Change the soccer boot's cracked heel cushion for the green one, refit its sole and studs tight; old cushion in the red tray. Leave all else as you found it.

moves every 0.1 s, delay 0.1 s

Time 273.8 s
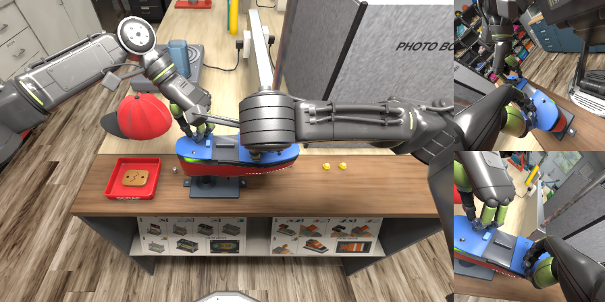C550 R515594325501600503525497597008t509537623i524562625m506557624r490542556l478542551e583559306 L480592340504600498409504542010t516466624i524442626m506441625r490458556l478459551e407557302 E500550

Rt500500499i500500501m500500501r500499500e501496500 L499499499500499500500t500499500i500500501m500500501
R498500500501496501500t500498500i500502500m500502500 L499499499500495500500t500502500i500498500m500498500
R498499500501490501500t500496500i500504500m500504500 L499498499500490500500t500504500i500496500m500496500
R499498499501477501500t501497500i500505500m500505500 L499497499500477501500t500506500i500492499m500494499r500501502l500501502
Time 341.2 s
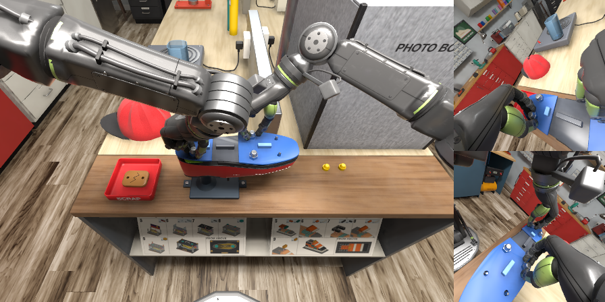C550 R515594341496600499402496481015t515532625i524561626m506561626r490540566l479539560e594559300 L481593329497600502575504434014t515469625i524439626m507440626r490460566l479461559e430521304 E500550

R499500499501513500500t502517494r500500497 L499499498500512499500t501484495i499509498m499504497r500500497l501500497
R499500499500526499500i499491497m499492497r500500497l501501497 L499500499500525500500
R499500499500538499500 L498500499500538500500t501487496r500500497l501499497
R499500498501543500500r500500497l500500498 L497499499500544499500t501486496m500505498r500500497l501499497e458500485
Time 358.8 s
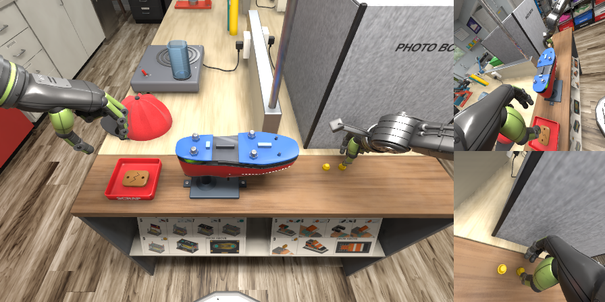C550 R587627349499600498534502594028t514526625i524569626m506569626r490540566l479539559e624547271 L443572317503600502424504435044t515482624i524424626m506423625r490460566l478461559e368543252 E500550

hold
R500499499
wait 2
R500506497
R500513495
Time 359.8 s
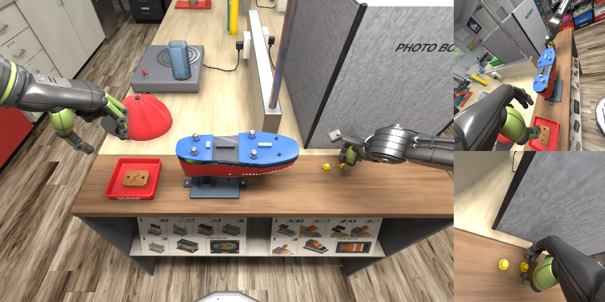C550 R589635348499600499534502594028t514526625i524569626m506569626r490540566l479539559e624550272 L443572317503600502424504435044t515482624i524424626m506423625r490460566l478461559e369543252 E500550

R499503499
Rt501500500
hold
hold
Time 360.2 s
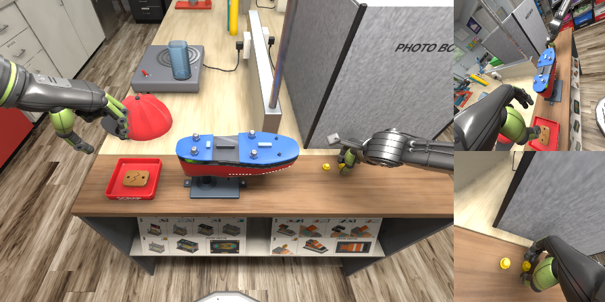C550 R589637348499600499534501594028t514526625i524568625m506568625r490540566l479539559e623551273 L443572317503600503424504435044t515482624i524424626m506423625r490460566l478461559e369543253 E500550

hold
R500501499500499500500t501506500i500495500m500495500
hold
R499501498499499500500t500506500i500494500m500495500
Rt501507500i500494500m500495500
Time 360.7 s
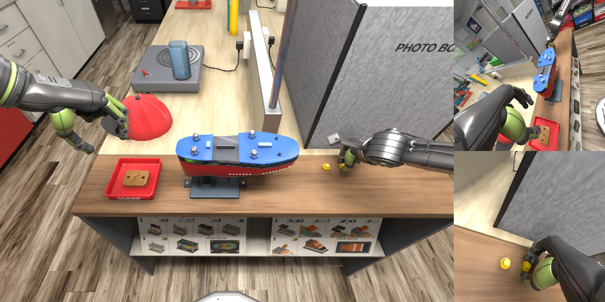C550 R588637348499600499533501594021t514528625i524564626m506564625r490540566l479539559e624551273 L443572317503600502424504435044t515482624i524424626m506423625r490460566l478461559e369543253 E500550

R501501500500499500500t501507499i500494500m500495500
R501501499t500507500i500494500m500495500
R500501498500499500500t500504499i500498499m500499499
R500501498t501507498i499497499m500498499r500500499l500500499
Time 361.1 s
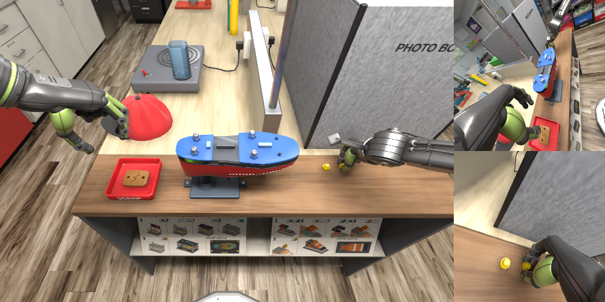C550 R588636348499600499532501595014t515531626i524560626m506560626r490540566l479539559e624551272 L443572317503600502424504435044t515482624i524424626m506423625r490460566l478461559e369543253 E500550

Rr500500497l500500498
R501501498500499499500
Rr500500497l500500498
R501501498500499500500
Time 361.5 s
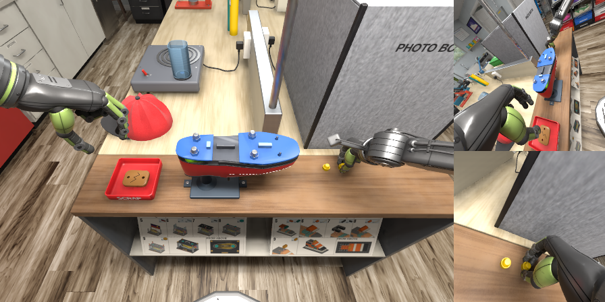C550 R588636348500600499531501595014t515532625i524560626m506560626r490540564l479540557e624551272 L443572317503600502424504435044t515482624i524424626m506423625r490460566l478461559e369543253 E500550

hold
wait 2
R501500498
R501498498
R501497499
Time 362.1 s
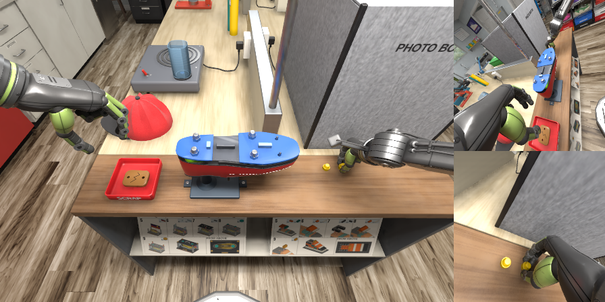C550 R588636348499600499530501595014t515532625i524560626m506560626r490540562l478540556e624551272 L443572317503600502424504435044t515482624i524424626m506423625r490460566l478461559e369543253 E500550

R500494499
R500491499
R500488499
R500487499
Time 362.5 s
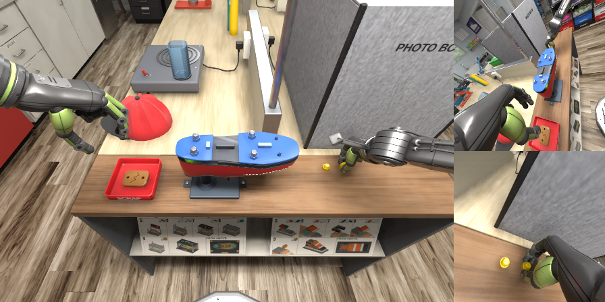C550 R588635348499600499530501595014t515532625i524561626m506560626r490540562l478540556e624550271 L443572317503600502424504435044t515482624i524424626m506423625r490460566l478461559e369543252 E500550

R500487499
R499488500e501493498
R499492499e500495500
R500496499e500498500
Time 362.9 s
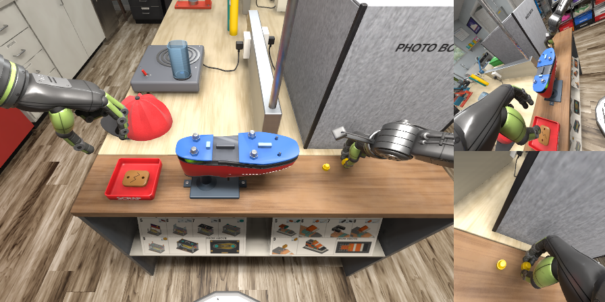C550 R588630348499600499530501595014t515532625i524561626m506560626r490540562l478540556e625549270 L443572317503600502424504435044t515482624i524424626m506423625r490460566l478461559e369543252 E500550

Re500499500
hold
hold
hold
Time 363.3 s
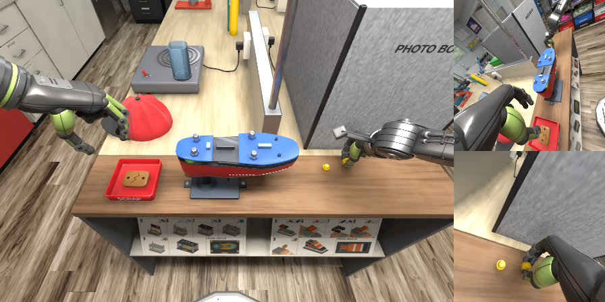C550 R589629348499600499530501595014t515532625i524561626m506560626r490540562l478540556e625548270 L443572317503600503424504435044t515482624i524424626m506423625r490460566l478461559e369543252 E500550

R492489497500497500500
R483477494500493500500
R472466490500489500500t500505499r500501499l501500499
R463458486500486500500
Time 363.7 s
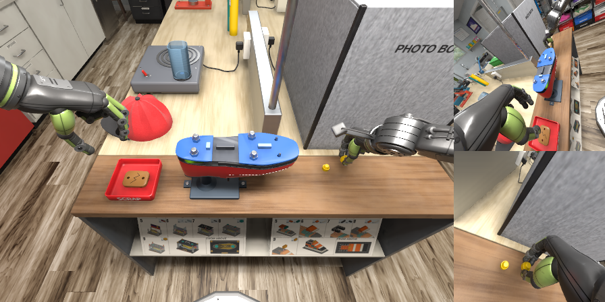C550 R584623346499600499523501597014t515532625i524561626m506560626r490540562l478540556e625547269 L443572317503600502424504435044t515482624i524424626m506423625r490460566l478461559e368543252 E500550

R458454484500484500500
R457453484500483500500e496480502
R456454485499483500500
R456454485499483500500
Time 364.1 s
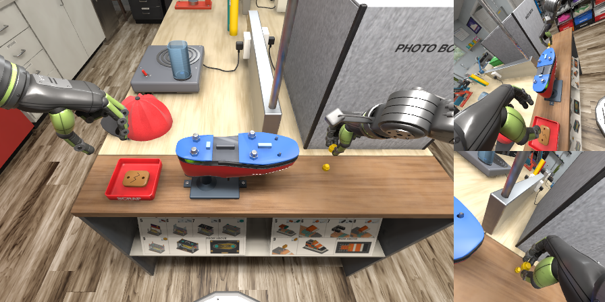C550 R566603340500600499499501600014t515531625i524560626m506560626r490541562l479540556e625540268 L443572317503600502424504435044t515482624i524424626m506423625r490460566l478461559e369543252 E500550

R455455484500483500500 L500499499
R454460483500484500500
R449472481499486501500e481478520
R448486480499489501500e477480525
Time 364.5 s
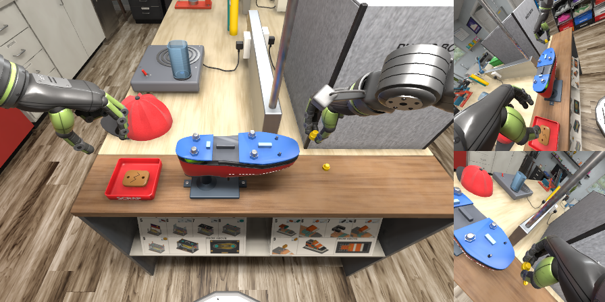C550 R546586333501600499475501597014t515531625i524560626m506560626r490541562l479540556e621531272 L443572317503600502424504435044t515482624i524424626m506423625r490460566l478461559e369543252 E500550

R459497485500492500500e479487522
R473501490500495500500
R487502494500498501500
R497500497
